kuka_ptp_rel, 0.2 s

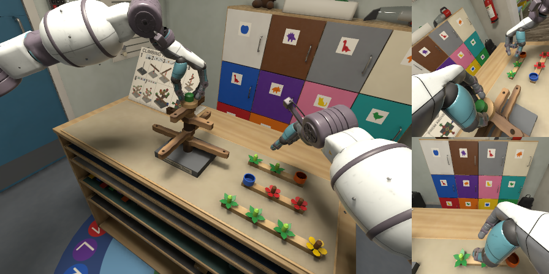R joints 127 56 -82 97 -109 57 -107, 898 -243 153, 14 48 -87, 96 -29 -1, 13, tips 21 35 153, 23 81 155, 9 55 93. L joints 138 39 -78 93 87 -75 24, 820 70 276, -1 0 -100, -84 54 1, 33, tips 22 -31 153, 34 -85 154, 9 -85 154. Torso joints 276. Base. Camera 277 -255 572, 73 34 -59, 46 -88 7

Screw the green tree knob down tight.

R: PTP_REL {A1 0.61, A2 0.11, A3 0.29, A4 0.18, A5 0.30, A6 0.51, A7 -0.08}
R: GRIP(12.7)
L: PTP_REL {A1 5.33, A2 -1.46, A3 -5.71, A4 2.29, A5 -6.13, A6 -4.84, A7 21.37}
L: GRIP(34.7)
L: SET_thumb({thumb_x 0.5, thumb_y 1.2, thumb_z 0.1})
SET_torso({t1 -5.9})
